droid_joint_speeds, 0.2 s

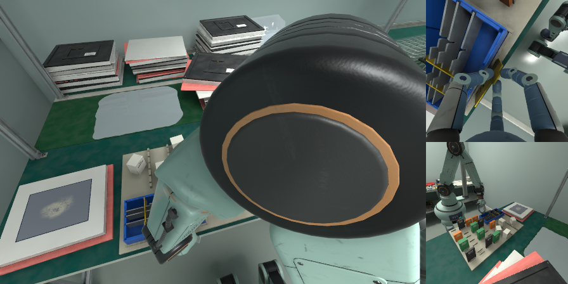R joints -49 18 138 -68 23 -68, 244 231 799, 26 -6 -96, -97 -1 -26, 15, tips 0 -16 147, 13 8 147, -13 8 147. Torso joints 191. Base. Camera 52 189 1437, 63 -17 -75, -26 -96 0

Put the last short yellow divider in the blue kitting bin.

[0.01, 0.03, -0.01, -0.05, -0.01, 0.04, 0.89, 0.000, 0.000, 0.000, 0.000, 0.000, 0.000, 0.000, 0.000, 0.000, 0.000, 0.000, 0.000, 0.00]
